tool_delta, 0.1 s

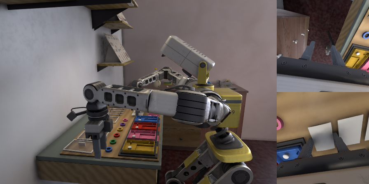R -13 452 1208, 0 100 0, 15 0 99, 57. L -136 341 554, 1 100 0, 15 0 99, 46. Base. Camera 479, 0 24 97, 100 2 0

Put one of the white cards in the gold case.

R499495480500500500499 L500500500 B500500500
